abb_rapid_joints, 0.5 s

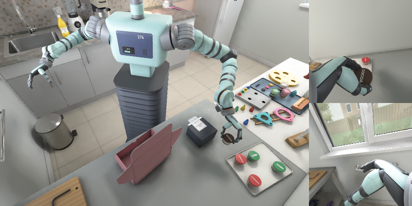R joints -49 50 37 125 77 -35 76, 289 -495 240, 63 53 -57, 61 -79 -5, 81, tips 13 -10 103, 18 89 104, 3 90 105. L joints -34 60 10 117 29 -55 127, 319 530 121, 54 -19 -82, -34 -94 0, 41, tips 14 -12 104, 17 -66 105, 3 -65 105. Torso joints 379. Base. Camera 797 287 775, -68 -17 -71, -24 97 0
T_ROB_R: MoveAbsJ [-48.7,50.3,37.0,125.1,76.6,-34.8,75.8], vmax, fine, tool0;
T_ROB_R: g_MoveTo 80.6;
T_ROB_R: Set_thumb [12.6,-10.3,103.3];
T_ROB_R: Set_index [17.8,89.0,104.3];
T_ROB_R: Set_middle [3.4,89.6,105.3];
T_ROB_L: MoveAbsJ [-33.8,59.9,10.0,117.3,29.3,-55.2,126.7], vmax, fine, tool0;
T_ROB_L: g_MoveTo 40.6;
T_ROB_L: Set_thumb [13.5,-12.2,104.2];
T_ROB_L: Set_index [17.4,-65.6,105.1];
T_ROB_L: Set_middle [3.2,-65.3,105.1];
Set_torso [378.8];
Set_base [0.0,0.0,0.0];

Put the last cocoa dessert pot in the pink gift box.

T_ROB_R: MoveAbsJ [-48.7,50.3,37.0,125.0,76.7,-34.8,75.8], vmax, fine, tool0;
T_ROB_L: MoveAbsJ [-29.7,48.2,-0.5,135.1,21.8,-77.8,134.2], vmax, fine, tool0;
T_ROB_L: g_MoveTo 25.7;
T_ROB_L: Set_thumb [14.7,-26.3,102.2];
T_ROB_L: Set_index [17.8,-56.5,103.8];
T_ROB_L: Set_middle [3.4,-60.5,104.1];
